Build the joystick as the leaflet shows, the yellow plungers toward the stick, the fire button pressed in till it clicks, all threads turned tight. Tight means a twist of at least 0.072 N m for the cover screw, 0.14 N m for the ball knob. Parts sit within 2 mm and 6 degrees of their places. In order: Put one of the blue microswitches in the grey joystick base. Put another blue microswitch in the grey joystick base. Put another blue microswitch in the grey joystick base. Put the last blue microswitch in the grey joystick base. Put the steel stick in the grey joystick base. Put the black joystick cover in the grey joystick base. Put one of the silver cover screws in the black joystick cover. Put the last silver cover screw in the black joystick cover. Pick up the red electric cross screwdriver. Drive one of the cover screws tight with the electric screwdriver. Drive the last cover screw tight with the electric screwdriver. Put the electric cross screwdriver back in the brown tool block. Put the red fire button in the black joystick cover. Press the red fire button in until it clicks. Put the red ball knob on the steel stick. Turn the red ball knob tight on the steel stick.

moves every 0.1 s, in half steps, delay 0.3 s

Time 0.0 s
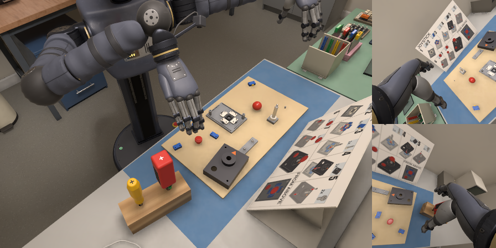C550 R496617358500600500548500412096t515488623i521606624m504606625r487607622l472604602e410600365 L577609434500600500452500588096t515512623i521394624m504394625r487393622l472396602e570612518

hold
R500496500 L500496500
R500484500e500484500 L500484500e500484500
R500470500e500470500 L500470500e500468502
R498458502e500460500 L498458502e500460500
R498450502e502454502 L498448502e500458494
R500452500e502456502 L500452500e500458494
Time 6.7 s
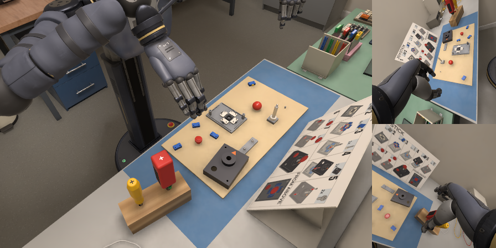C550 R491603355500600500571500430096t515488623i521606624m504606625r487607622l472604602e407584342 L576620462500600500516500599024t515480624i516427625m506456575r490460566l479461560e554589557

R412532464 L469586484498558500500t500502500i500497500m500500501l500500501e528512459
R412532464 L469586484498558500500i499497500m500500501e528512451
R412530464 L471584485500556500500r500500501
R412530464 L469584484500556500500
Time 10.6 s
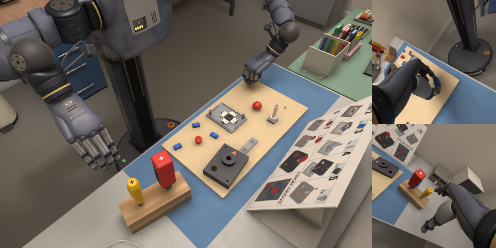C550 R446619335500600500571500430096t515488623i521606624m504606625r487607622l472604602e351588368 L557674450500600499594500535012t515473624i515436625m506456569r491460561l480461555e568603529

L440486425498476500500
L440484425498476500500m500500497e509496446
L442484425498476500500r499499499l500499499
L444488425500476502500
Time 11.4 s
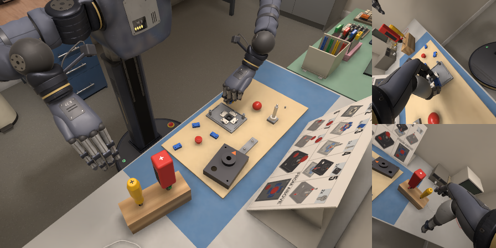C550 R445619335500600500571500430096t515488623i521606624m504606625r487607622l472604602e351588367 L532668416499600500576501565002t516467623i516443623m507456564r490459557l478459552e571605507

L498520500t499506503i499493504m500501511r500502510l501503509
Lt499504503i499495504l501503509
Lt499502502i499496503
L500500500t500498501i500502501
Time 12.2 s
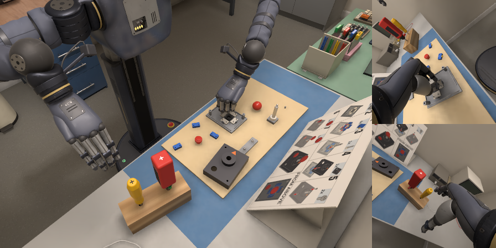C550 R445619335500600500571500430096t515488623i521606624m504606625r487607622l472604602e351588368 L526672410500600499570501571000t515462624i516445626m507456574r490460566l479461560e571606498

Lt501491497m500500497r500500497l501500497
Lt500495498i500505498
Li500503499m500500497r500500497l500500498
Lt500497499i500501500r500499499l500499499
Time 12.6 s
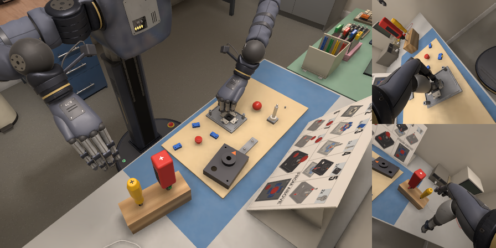C550 R446619335500600500571500430096t515488623i521606624m504606625r487607622l472604602e351588368 L527672410500600499570501571000t515460625i517449625m507456574r490460566l479461559e571606498

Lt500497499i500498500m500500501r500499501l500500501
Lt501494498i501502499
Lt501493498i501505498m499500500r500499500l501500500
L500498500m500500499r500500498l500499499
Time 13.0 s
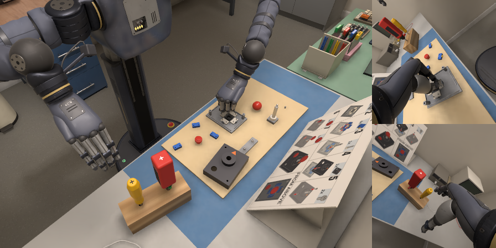C550 R446619335500600500571500430096t515488623i521606624m504606625r487607622l472604602e351588368 L527672410500600499570501571000t514461625i517449626m507456570r490460563l479461557e571606498

L500490500t501500499i499500500r500500499l500500499
L500480502t500511500i498489501m500500502r500501501l500500501
L509474510t500519500i498481500m500500503r500500502
L521472523498498498500t500519500i499481500m500500503r500500502l500500502
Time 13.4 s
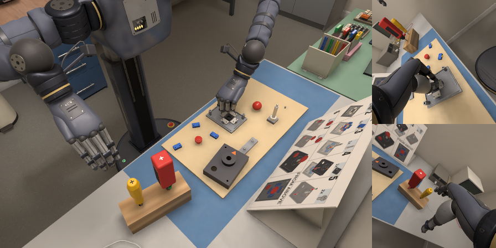C550 R446619335500600500571500430096t515488623i521606624m504606625r487607622l472604602e351588368 L527672410500600499570501571000t515459624i517448626m506456571r490459563l479460557e571606498

L542478546496496494500t500512500r500500502l500500502
L559486567494496492500
L568490576492496492500t500501500
L568490576492496492500e487478599
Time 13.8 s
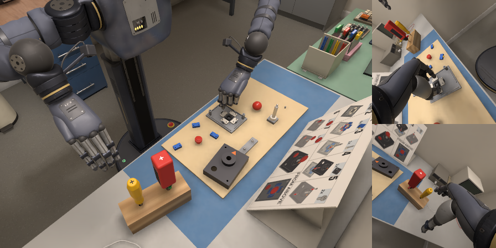C550 R445619335500600500571500430096t515488623i521606624m504606625r487607622l472604602e351588368 L530666413501600498570501572019t515476624i515430626m506456574r490459565l479461558e572603502

L568490576494496492500
L568490574494496492500i500501499
L567490571494496492500
L563490571494496492500
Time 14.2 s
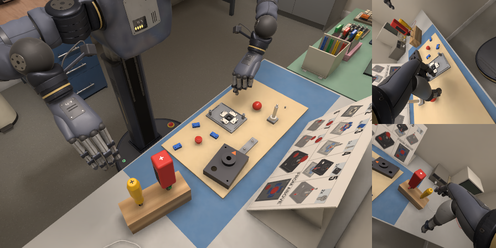C550 R446619335500600500571500430096t515488623i521606624m504606625r487607622l472604602e351588368 L545663430508599492567500574022t515479624i515427626m507456574r490460566l479461560e570600523

L551492557494496494500
L536496540496498496500
L519498519
hold
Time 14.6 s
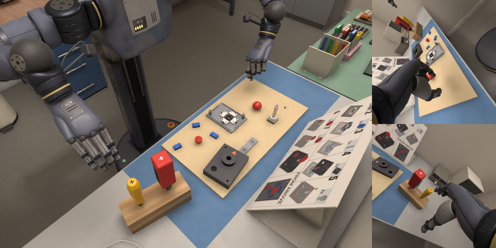C550 R446619335500600500571500430096t515488623i521606624m504606625r487607622l472604602e351588368 L559661446515598488565500576022t515479624i515428625m507456574r490460566l479461560e563596543

hold
L500500500500498500500
hold
hold
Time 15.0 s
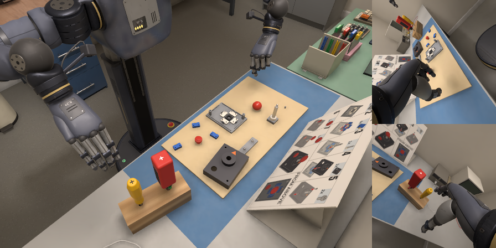C550 R445619335500600500571500430096t515488623i521606624m504606625r487607622l472604602e351588368 L563661449516598487565500576022t515479624i515428625m507456574r490460566l479461560e560595548

B493500500
B481500500
B468500500
B456500500
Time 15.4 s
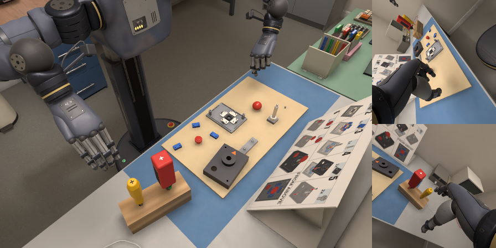C550 R445619335500600500571500430096t515488623i521606624m504606625r487607622l472604602e351588368 L563661450516598487564500577022t515479624i515428625m507456574r490460566l479461560e560595548

B447500501
B442500501
B442500501
B444500500
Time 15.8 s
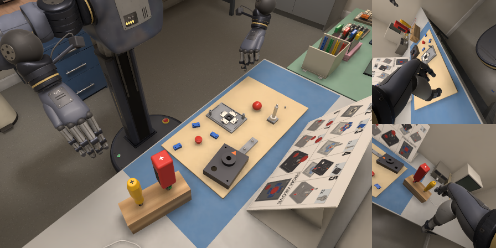C550 R437619344500600500571501430096t515488623i521606624m504606625r487607622l472604602e341588377 L554661458516598487564500577022t515479624i515428625m507456574r490460566l479461560e551595557

B450500500
B459500500
B471500500
B484500500
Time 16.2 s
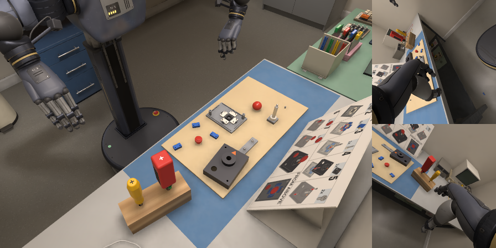C550 R416619365500600500571500430096t515488623i521606624m504606625r487607622l472604602e323588395 L533660479516598487564500577022t515479624i515428625m507456574r490460566l479461560e532595576

hold
hold
hold
hold
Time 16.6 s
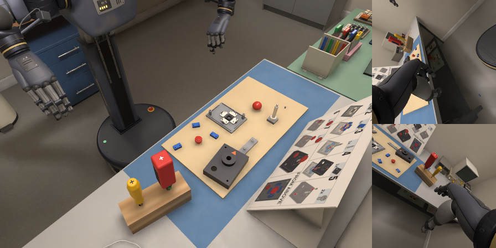C550 R408619373500600500571499430096t515488623i521606624m504606625r487607622l472604602e313588404 L525660487516598486564500577022t515479624i515428625m507456574r490460566l479461560e522595585

hold
hold
hold
hold
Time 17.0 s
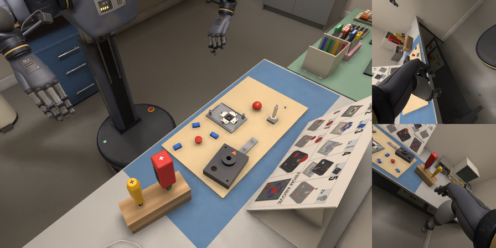C550 R409619372500600500571500430096t515488623i521606624m504606625r487607622l472604602e314588404 L526661486516598487564500577022t515479624i515428625m507456574r490460566l479461560e522595585

R500502500 L500502500
R498506502 L500506502
R498512502e500514500 L500512500e500514500
R500518500e502524498 L500518500e500522500
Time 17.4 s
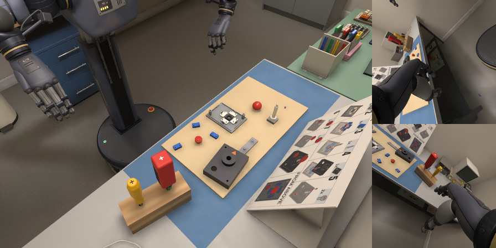C550 R409619372500600500571500430096t515488623i521606624m504606625r487607622l472604602e314588404 L526661486516598487564500577022t515479624i515428625m507456574r490460566l479461560e522595585

R502524498e502528498 L500524500e500528500
R502530498e500532500 L500530500e500532500
R500536500e500538500 L500536500e500538500
R500540502e500542500 L500540500e500542500
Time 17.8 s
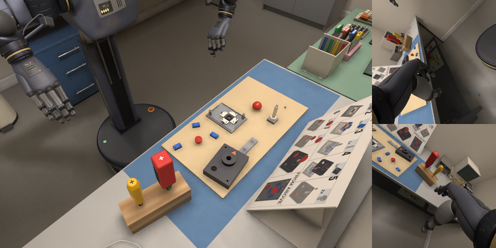C550 R408622372500600500571500430096t515488623i521606624m504606625r487607622l472604602e313591404 L526664487516598487564500577022t515479624i515428625m507456574r490460566l479461560e522598585

R500548500e500544500 L500548500e500544500
R500554500e498544502 L500554500e500546498
R500552500e498542502 L500552500e500544498
R500542500e498538502 L500542500e500540500
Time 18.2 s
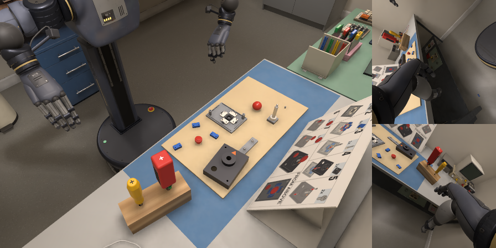C550 R409630372500600500571500430096t515488623i521606624m504606625r487607622l472604602e314599404 L526672487516598487564500577022t515479624i515428625m507456574r490460566l479461560e522606585

R500534500e500536500 L500534500e500536500
R498536500e500536500 L498536500e500536500
R500536500e500536500 L498536500e500536500
R500534500e500536500 L500536500e500536500
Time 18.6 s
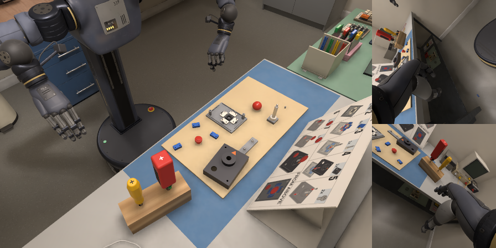C550 R409642372500600500571500430096t515488623i521606624m504606625r487607622l472604602e313608405 L526684486516598487564500577022t515479624i515428625m507456574r490460566l479461560e523616585

R500534500e500536500 L500534500e500536500
R500534500e500536500 L500536500e500536500
R500536502e500536500 L500536500e500536500
R500538500e500536500 L500536500e500536500
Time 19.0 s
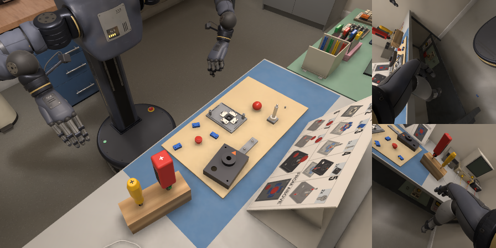C550 R409650372500600500571500430096t515488623i521606624m504606625r487607622l472604602e313616405 L526692486516598487564500577022t515479624i515428625m507456574r490460566l479461560e523624585

R500534500e500536500 L500534502e500534502
R500534500e500538500 L500534500e500536502
R500540500e500540500 L500540500e500540500
R500540500e500542500 L500540500e500542500
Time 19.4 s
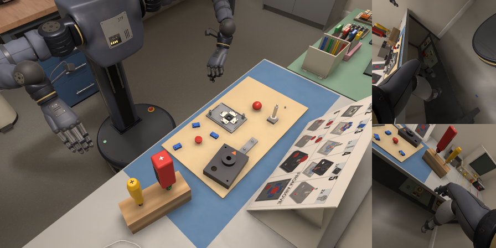C550 R409658372500600500571500430096t515488623i521606624m504606625r487607622l472604602e313624405 L526700486516598487564500577022t515479624i515428625m507456574r490460566l479461560e523632585

R500542500e500542500 L500542500e500542500
R500542500e500542500 L500540500e500542500
R500542500e500542500 L500542500e500542500
R500540500e500542500 L500540500e500542500
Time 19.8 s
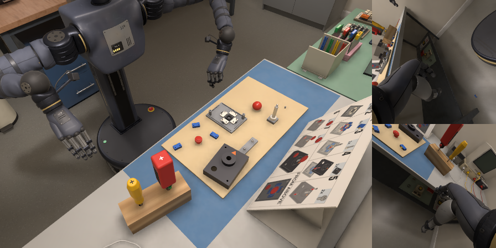C550 R409667372500600500571500430096t515488623i521606624m504606625r487607622l472604602e313633405 L526709486516598487564500577022t515479624i515428625m507456574r490460566l479461560e523641585

R500542500e500544500 L500542500e500542500
R500544502e500544500 L500544500e500544500
R500544500e500544500 L500546500e500544500
R500544500e500542500 L500546502e500544500
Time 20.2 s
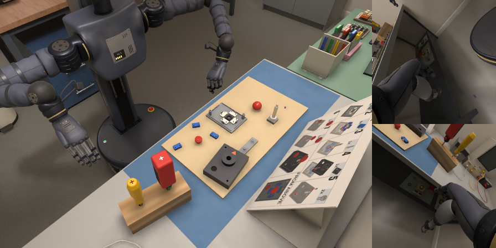C550 R409675372500600500571500430096t515488623i521606624m504606625r487607622l472604602e313642405 L526717486516598487564500577022t515479624i515428625m507456574r490460566l479461560e523650585

R500540500e500542500 L500540500e500542500
R500542500e500544500 L500542500e500542500
R500544500e500544500 L500542500e500544500
R500546500e500544500 L500544500e500544500
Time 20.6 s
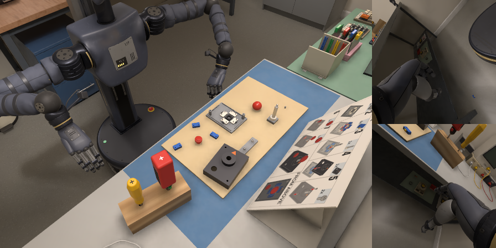C550 R409686372500600500571500430096t515488623i521606624m504606625r487607622l472604602e313652405 L526728487516598487564500577022t515479624i515428625m507456574r490460566l479461560e523660585

R500542500e500544500 L500542500e500544500
R500542500e500544500 L500544500e500544500
R500544500e500544500 L500544502e500544500
R500544500e500544500 L500544500e500544500
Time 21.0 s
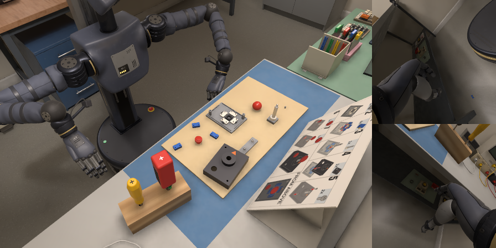C550 R409696372500600500571500430096t515488623i521606624m504606625r487607622l472604602e313662405 L526738486516598487564500577022t515479624i515428625m507456574r490460566l479461560e523670585

R500544500e500544500 L500544500e500544500
R500542500e500544500 L500544500e500544500
R500542502e500544500 L500542500e500544500
R500538502e500546500 L500538500e500544502
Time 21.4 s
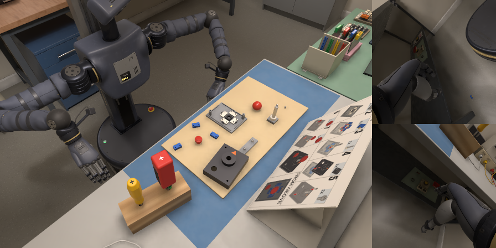C550 R409706372500600500571500430096t515488623i521606624m504606625r487607622l472604602e313672405 L526748486516598487564500577022t515479624i515428625m507456574r490460566l479461560e523680585

R500532500e502546498 L500532500e498542502
R500526500e502536498 L500526500e500532502
R500520500e500522500 L500520500e498522502
R500514500e500512500 L500514500e500514500
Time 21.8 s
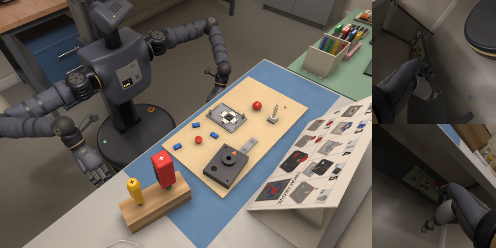C550 R409714372500600500571500430096t515488623i521606624m504606625r487607622l472604602e313682405 L526756486516598487564500577022t515479624i515428625m507456574r490460566l479461560e523690585

R500508500e500506500 L500508500
hold
hold
hold
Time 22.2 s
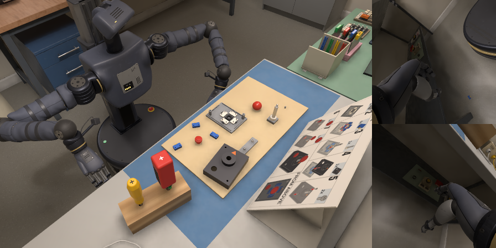C550 R409719372500600500571500430096t515488623i521606624m504606625r487607622l472604602e314688404 L526760487516598487564500577022t515479624i515428625m507456574r490460566l479461560e522695585

R500504500 L500504500
R500510500e500508500 L500510500e500508500
R500518500e500520500 L500518500e500518500
R500526500e500528500 L500526500e500528500
R500534500e500536500 L500534500e500536500
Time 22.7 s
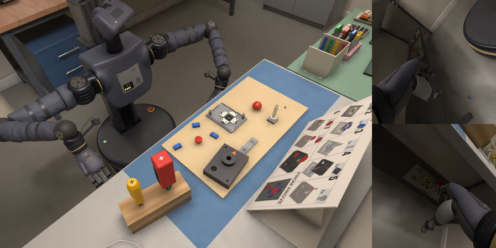C550 R409719372500600500571500430096t515488623i521606624m504606625r487607622l472604602e314688404 L526761486516598487564500577022t515479624i515428625m507456574r490460566l479461560e522695585

R500542500e500542500 L500542500e500542500
R500548500e498544502 L500548500e500544500
R500556500e498542504 L500554500e500546498
R500550500e498542502 L500550500e500544500
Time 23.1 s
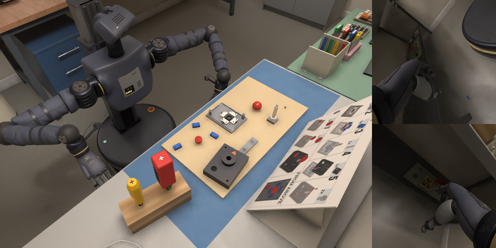C550 R409726372500600500571500430096t515488623i521606624m504606625r487607622l472604602e314694404 L526768487516598487564500577022t515479624i515428625m507456574r490460566l479461560e522701585

R500540500e500542500 L500542500e500542500
R500538500e500542500 L500538500e500540500
R500542500e500542500 L500540500e500542500
R500542500e500542500 L500542500e500542500
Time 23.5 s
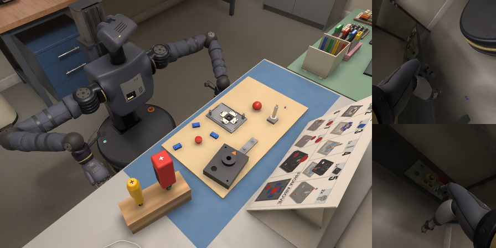C550 R409737372500600500571500430096t515488623i521606624m504606625r487607622l472604602e313703405 L526779486516598487564500577022t515479624i515428625m507456574r490460566l479461560e523711585

R500542500e500542500 L500544502e500542500
R500544500e500542500 L500544500e500542500
R500544500e500542500 L500544500e500542500
R500540500e500542500 L500540500e500542500
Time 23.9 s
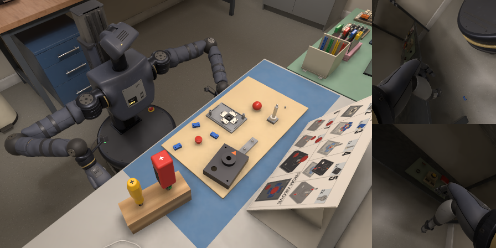C550 R409747372500600500571500430096t515488623i521606624m504606625r487607622l472604602e313713405 L526788486516598487564500577022t515479624i515428625m507456574r490460566l479461560e523721585

R500540500e500542500 L500540500e500542500
R500542500e500542500 L500542500e500542500
R500542500e500542500 L500542500e500542500
R500540500e500542500 L500540500e500542500
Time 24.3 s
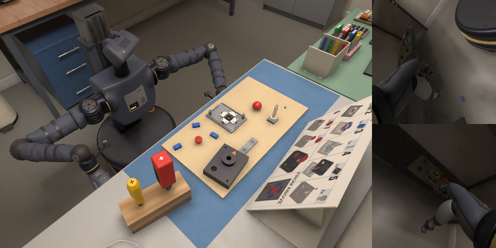C550 R409756372500600500571500430096t515488623i521606624m504606625r487607622l472604602e313722405 L526798487516598487564500577022t515479624i515428625m507456574r490460566l479461560e523730585

R500542500e500542500 L500542500e500542500
R500542500e500542500 L500542500e500542500
R500542500e500542500 L500540500e500542500
R500542500e500544500 L500542500e500542500
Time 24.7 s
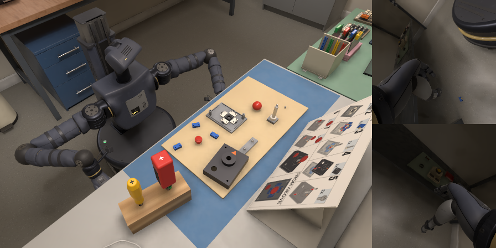C550 R409766372500600500571500430096t515488623i521606624m504606625r487607622l472604602e313732405 L526807486516598487564500577022t515479624i515428625m507456574r490460566l479461560e523739585

R500542500e500544500 L500544500e500544500
R500542500e500544500 L500542500e500544500
R500538502e500544500 L500538500e500544502
R500532500e502544498 L500532500e498540502
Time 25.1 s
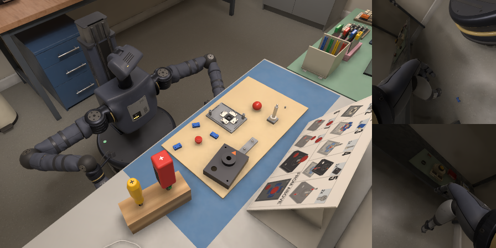C550 R409775372500600500571500430096t515488623i521606624m504606625r487607622l472604602e313741405 L526817486516598487564500577022t515479624i515428625m507456574r490460566l479461560e523749585

R500522500e502532498 L500522502e498528502
R500512500e500516500 L500512500e498514504
hold
hold
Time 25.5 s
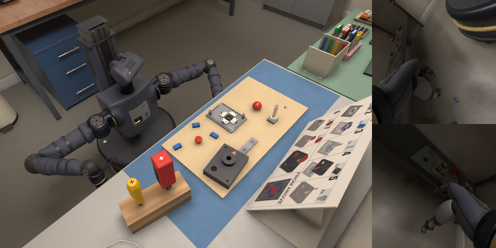C550 R409783372500600500571500430096t515488623i521606624m504606625r487607622l472604602e314751404 L526825487516598487564500577022t515479624i515428625m507456574r490460566l479461560e523758585

R500502500
hold
hold
L508518496
L518540491
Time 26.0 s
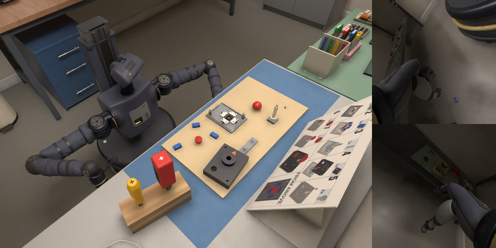C550 R409784372500600500571500430096t515488623i521606624m504606625r487607622l472604602e314753404 L526825486516598487564500577022t515479624i515428625m507456574r490460566l479461560e522760585

L531560488
L539572484
L541580482
L541582480
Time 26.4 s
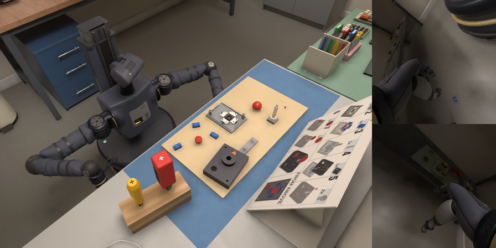C550 R409784372500600500571500430096t515488623i521606624m504606625r487607622l472604602e314753404 L529831485516598487564500577022t515479624i515428625m507456574r490460566l479461560e524762583

L543582480
L543582482e513538449
L543582482e509538448
L543582482
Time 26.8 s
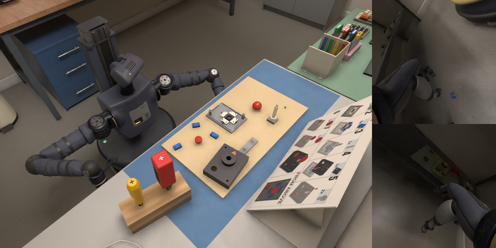C550 R409784372500600500571500430096t515488623i521606624m504606625r487607622l472604602e314753404 L537847482516598487564500577022t515479624i515428625m507456574r490460566l479461560e527769574

L539580482
L535578484
L527570489500502498500
L516562495
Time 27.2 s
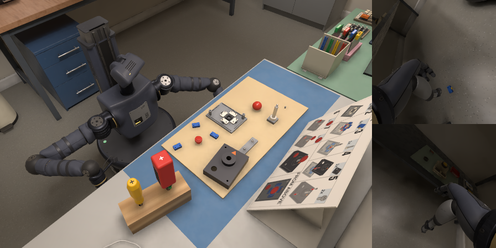C550 R409784372500600500571500430096t515488623i521606624m504606625r487607622l472604602e314753404 L547865478516598487564500577022t515479624i515428625m507456574r490460566l479461560e529778563

L508550496
L502538500
L500520500
hold
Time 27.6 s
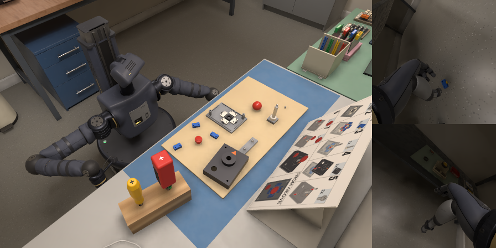C550 R409784372500600500571500430096t515488623i521606624m504606625r487607622l472604602e314753404 L553883475516598487565500576022t515479624i515428625m507456574r490460566l479461560e527790552

hold
hold
L502514498500498500500e499504488
L502528496e495514478
L500530498
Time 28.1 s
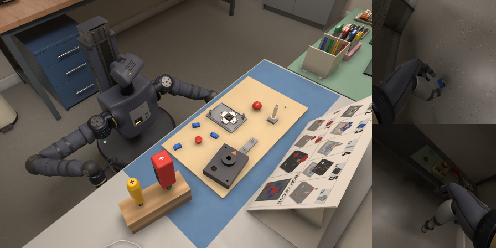C550 R409784372500600500571500430096t515488623i521606624m504606625r487607622l472604602e314753404 L553887475516598487565500576022t515479624i515428625m507456574r490460566l479461560e526794549

L500524500
L500514500
hold
hold
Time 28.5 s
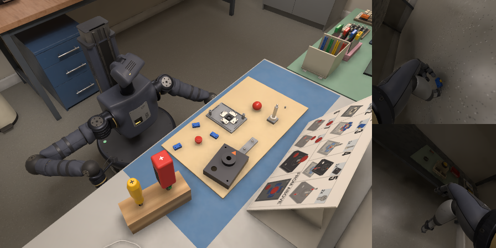C550 R409784372500600500571500430096t515488623i521606624m504606625r487607622l472604602e314753404 L553891475516598487564500577022t515479624i515428625m507456574r490460566l479461560e525796546

L500502500t500496500i500503500
L500502498t501488498i501510498m500500498r500500498l500500498
Lt501483497i501515497m500500497r500500497l501500497
Lt502482495i502516496m500500497
L500502500t502483495i502515496m500500497r500500497l501499497
